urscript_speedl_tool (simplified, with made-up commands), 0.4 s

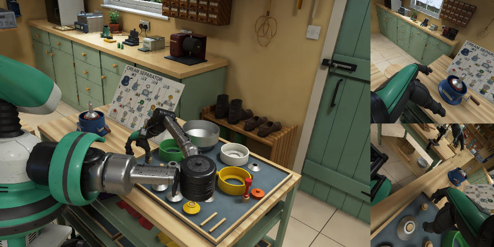R -150 660 999, 0 100 0, -87 0 49, 62, tips 15 9 124, 24 86 126, 6 85 126, -10 40 66, -21 39 60. L -607 567 1259, 81 57 11, 14 -1 -99, 96, tips 15 12 123, 23 -106 124, 6 -106 125, -10 -40 66, -21 -39 60. Base. Camera 738, 2 45 89, 100 -5 0

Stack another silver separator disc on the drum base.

right: speedl(in_tool([0.046, -0.116, 0.042, 0.00, 0.00, -0.18]), a=5)
right: rq_move(90)
right: set_thumb([0.000, 0.000, 0.000])
right: set_index([0.000, 0.000, 0.000])
right: set_middle([0.000, 0.000, 0.000])
right: set_ring([0.000, 0.000, 0.000])
right: set_little([0.000, 0.000, 0.000])
left: speedl(in_tool([0.000, 0.000, 0.000, 0.00, 0.00, 0.00]), a=5)
left: rq_move(0)
left: set_thumb([0.000, 0.000, 0.000])
left: set_index([0.000, 0.000, 0.000])
left: set_middle([0.000, 0.000, 0.000])
left: set_ring([0.000, 0.000, 0.000])
left: set_little([0.000, 0.000, 0.000])
set_base([0.000, 0.000, 0.000])
